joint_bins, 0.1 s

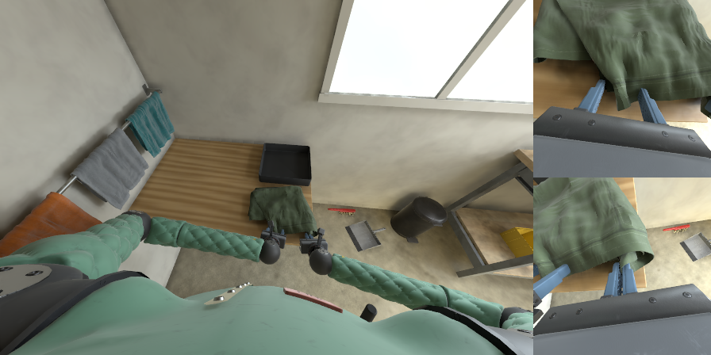R joints 11 50 -73 124 -22 -66 82, 458 -162 833, 70 8 -71, 10 -99 -1, 4. L joints 34 33 -99 115 -17 -79 94, 478 -3 816, 70 -10 -71, -14 -99 0, 59. Torso joints 933. Base. Head 6 52. Camera 134 5 1686, 61 6 -79, 10 -100 0

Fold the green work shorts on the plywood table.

128 128 128 128 128 128 128 0 128 128 128 128 128 128 128 105 128 128 128 128 128 128
